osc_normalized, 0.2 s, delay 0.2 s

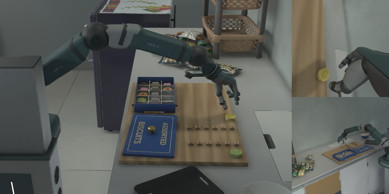R 147 -748 81, -35 -26 -90, 61 -79 -1, 28, tips 15 17 124, 15 77 125, 7 43 74. Base. Camera -1228 -470 783, 90 3 -44, 2 -100 -1

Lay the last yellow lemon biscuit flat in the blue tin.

[0.000, 0.000, 0.000, 0.000, 0.000, 0.000, 0.40, 0.000, 0.000, 0.000, 0.000, 0.000, 0.000, 0.000, 0.000, 0.000, 0.000, 0.000, 0.000]
